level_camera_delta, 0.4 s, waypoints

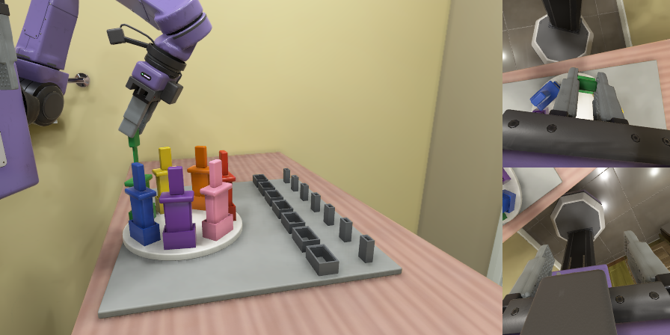R -272 -3 297, 0 100 0, -14 0 -99, 94. L -222 85 590, -53 85 7, 11 -1 99, 23. Base. Camera 1174, 0 27 96, 100 1 0

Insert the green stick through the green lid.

R500500500 L500555500500500499489 B500500500
